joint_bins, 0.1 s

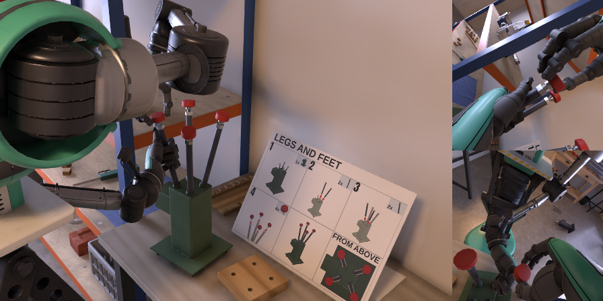R joints 80 -5 -84 53 102 -100 -100, 421 85 394, 15 -14 -98, -94 30 -19, 31, tips 15 22 125, 24 68 126, 6 68 126, -10 40 66, -22 39 59. L joints -1 -1 -39 78 75 64 29, 481 47 319, 94 -26 22, -28 -95 11, 0, tips 64 -97 78, 23 -44 58, 5 -45 54, -12 -45 55, -29 -43 68. Torso joints 438. Base. Camera -284 -741 897, 66 58 -48, 66 -75 1

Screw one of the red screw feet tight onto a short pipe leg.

128 136 128 141 130 137 141 17 130 139 124 127 122 127 127 123 125 128 129 126 129 129 126 128 128 128 128 128 128 128 0 128 128 128 128 128 128 128 128 128 128 128 128 128 128 128 128 128 128 128
